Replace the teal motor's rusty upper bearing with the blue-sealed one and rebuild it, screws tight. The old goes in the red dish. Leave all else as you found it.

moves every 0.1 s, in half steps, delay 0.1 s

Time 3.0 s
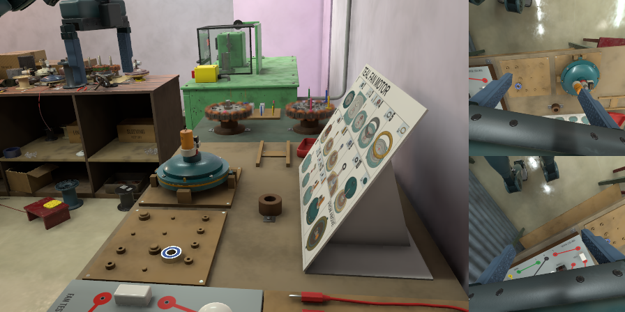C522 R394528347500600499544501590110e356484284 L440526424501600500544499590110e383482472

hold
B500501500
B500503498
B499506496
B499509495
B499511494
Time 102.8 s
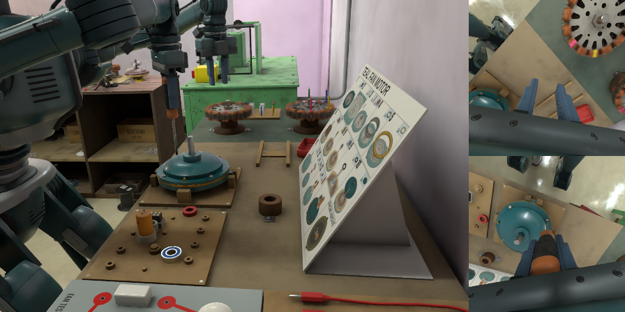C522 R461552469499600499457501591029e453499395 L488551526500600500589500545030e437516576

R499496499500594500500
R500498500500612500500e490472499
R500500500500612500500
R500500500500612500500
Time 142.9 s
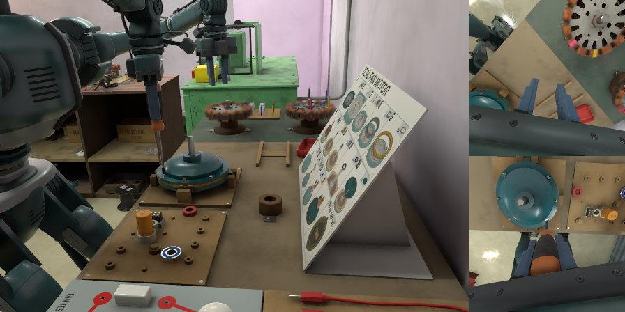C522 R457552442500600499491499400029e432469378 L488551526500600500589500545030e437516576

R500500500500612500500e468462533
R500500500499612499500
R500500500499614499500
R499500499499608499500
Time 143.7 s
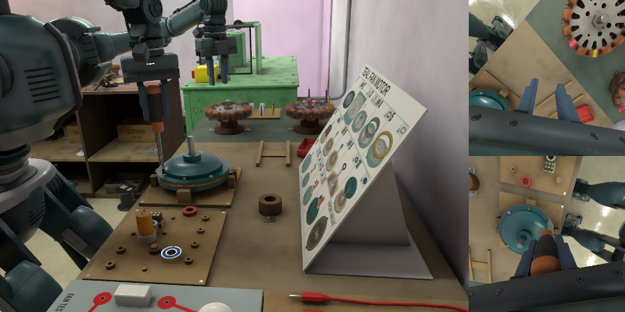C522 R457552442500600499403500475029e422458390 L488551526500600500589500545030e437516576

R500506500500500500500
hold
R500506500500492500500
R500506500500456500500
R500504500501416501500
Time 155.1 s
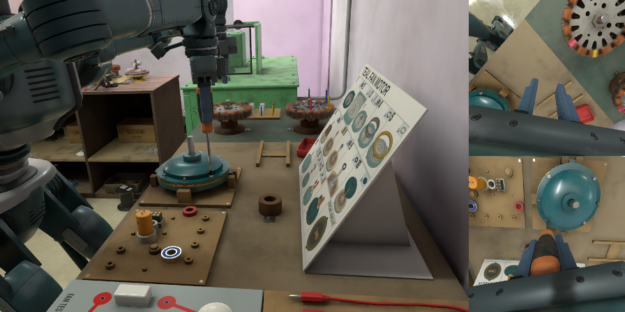C522 R484553438500600499457501590029e449502372 L488551526500600500589500545030e437517576

R501496499
R500492500500500500500e497490500
R500492500500556500500e496482502
R500496500500594500500e496482502
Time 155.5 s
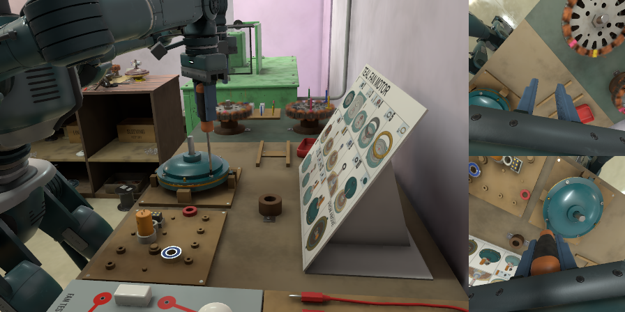C522 R484552438500600499459501591029e449502372 L488551526500600500589500545030e437517576

R501498501500610500500
R500498500500612500500
R500500500500612500500
R500500500499612499500e494478506
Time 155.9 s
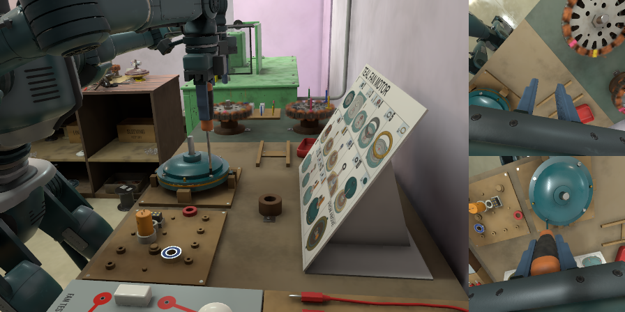C522 R484552437500600499548501588029e448499372 L488551526500600500589500545030e437516576

R500500500499612499500
R500498500500614500500
R500500500501614499500
R500500500500614500500e492476506
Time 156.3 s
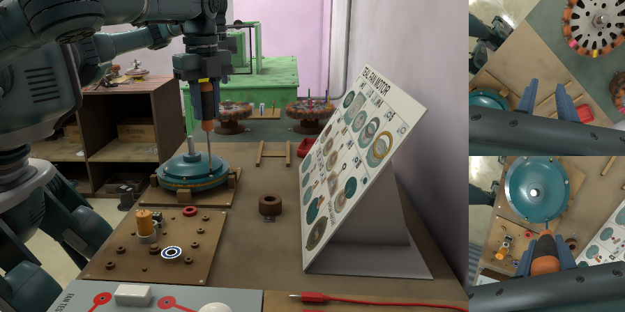C522 R484552438500600499597500523029e447495373 L488551526500600500589500545030e437516576

R499500501500614500500
R500498500500612500500
R500500500500614500500
R500500500499614499500
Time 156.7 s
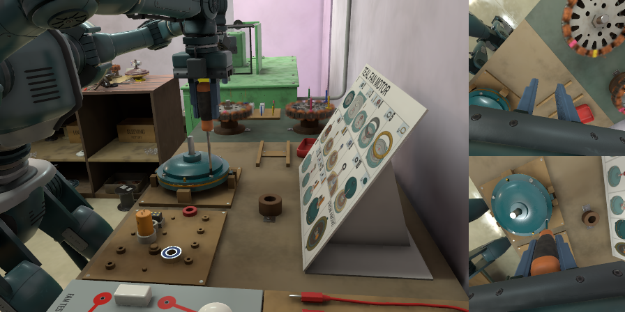C522 R484552437499600499588500452029e445490375 L488551526500600500589500545030e437517576

R499500501499614499500e489470512
R500498500500614500500
R500498500500614500500
R500500500500612500500
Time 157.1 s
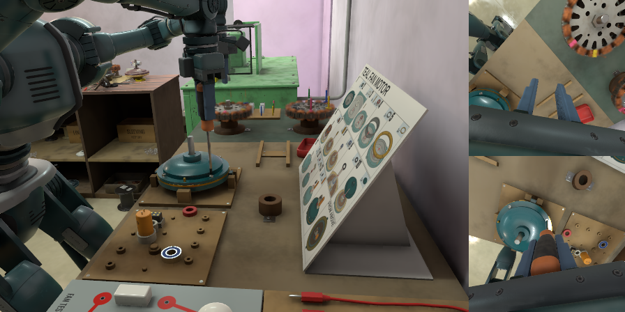C522 R484552438499600499513499401029e443484377 L488551526500600500589500545030e437516576

R500500500499612499500e486470515
R500500500499612499500
R500500500500614500500
R500502500500608500500
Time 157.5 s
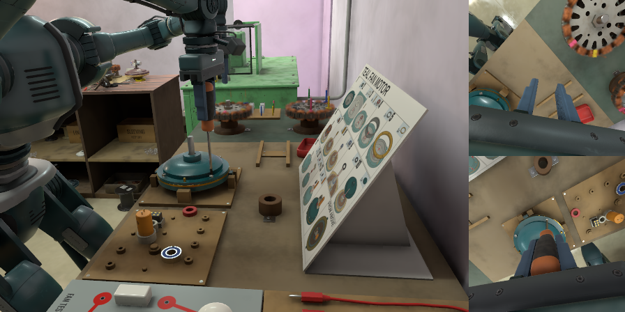C522 R484552438499600499443499418029e441479380 L488551526500600500589500545030e437516576

R500506500500576500500
R499508501500540500500
R500506500500516500500
R500504500
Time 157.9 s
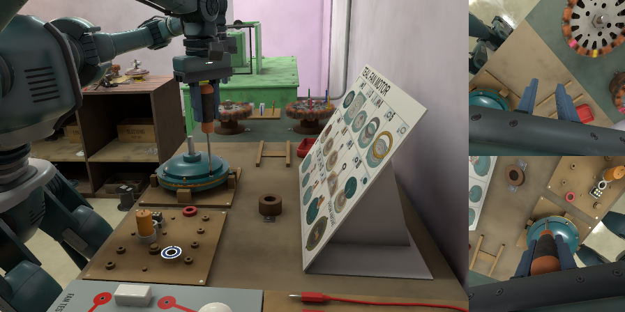C522 R484553438499600499417499445029e440476382 L488551526500600500589500545030e437516576

hold
R500504500500500500500
hold
hold
R500504500500452500500e504508493
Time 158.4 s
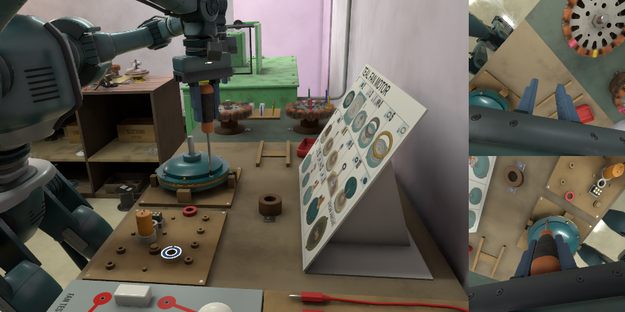C522 R484553438499600499416499446029e440476383 L488551526500600500589500545030e437516576

R500504500501406501500
R500504500501386501500
R500504500501384501500
R500504500501384501500
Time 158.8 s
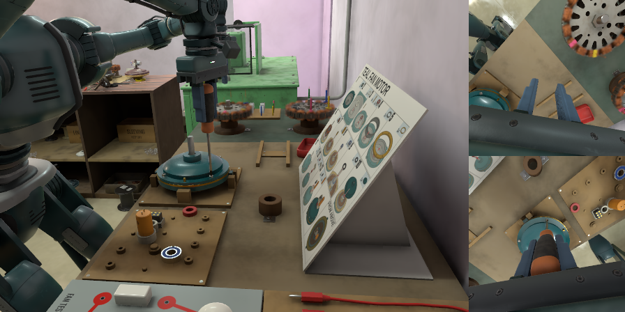C522 R484553438499600498475498403029e442481379 L488551526500600500589500545030e437516576

R501504499501384501500
R501504499501384501500e509526484
R501504499501384501500
R500504500501384501500
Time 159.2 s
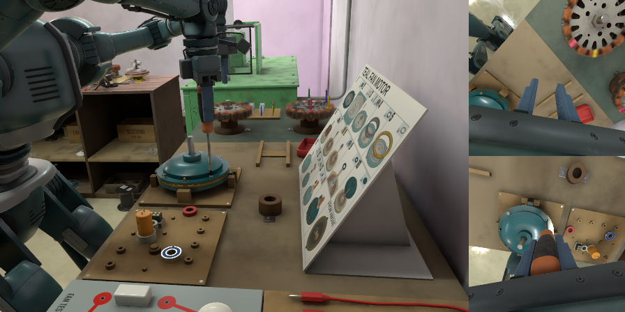C522 R484553438499600498555499416029e445487376 L488551526500600500589500545030e437516576

R500504500501384501500
R501504499503384500500
R501504499503384500500e505522489
R500504500500382500500
